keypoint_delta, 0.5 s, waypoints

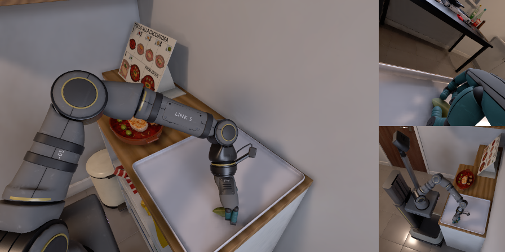R 104 518 287, 12 99 -1, -7 0 -100, 8, tips 15 24 91, 15 52 91, 5 37 57. Base. Camera 524, -1 62 78, 100 1 0

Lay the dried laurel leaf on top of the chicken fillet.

R485453514497500497504500512t500503498i501497499m500500499 B500500500
